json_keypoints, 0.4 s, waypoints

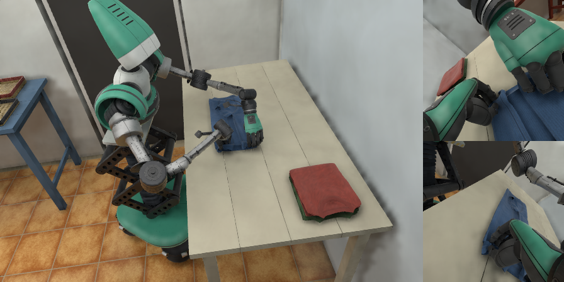R 420 -115 816, -1 3 -100, -14 99 3, 2, tips 16 43 120, 20 59 124, 4 61 123, -12 60 121, -28 62 109. L 555 -96 816, 0 -3 -100, -15 99 -3, 0, tips 17 -46 119, 21 -59 124, 4 -59 123, -12 -60 121, -28 -62 109. Base. Camera 530 -1162 1751, -11 76 -65, 99 5 -11
{"right": {"points": [421.0, -119.5, 935.8, 421.8, -126.5, 815.5, 418.6, -104.5, 816.3], "thumb": [16.3, 42.8, 120.0], "index": [20.4, 59.3, 124.0], "middle": [3.8, 60.7, 123.3], "ring": [-12.1, 60.1, 121.4], "little": [-28.1, 62.3, 109.0]}, "left": {"points": [555.0, -93.0, 936.0, 553.2, -86.6, 815.8, 556.2, -106.3, 816.3], "thumb": [16.6, -45.8, 119.0], "index": [21.3, -59.3, 123.6], "middle": [3.9, -58.7, 123.1], "ring": [-12.2, -60.3, 121.4], "little": [-27.9, -62.3, 109.2]}, "base": [0.0, 0.0, 0.000]}

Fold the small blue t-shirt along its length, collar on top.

{"right": {"points": [420.6, -115.6, 934.8, 421.2, -121.7, 814.6, 418.4, -101.9, 815.2], "thumb": [18.2, 60.3, 112.2], "index": [20.4, 45.7, 119.2], "middle": [4.3, 54.3, 121.4], "ring": [-12.1, 57.2, 121.4], "little": [-27.2, 58.4, 109.0]}, "left": {"points": [555.1, -89.4, 933.9, 553.0, -82.5, 813.7, 555.9, -102.3, 814.1], "thumb": [18.6, -60.8, 112.9], "index": [20.3, -45.6, 119.8], "middle": [3.9, -53.4, 122.0], "ring": [-12.2, -55.8, 121.5], "little": [-27.9, -57.6, 109.2]}}
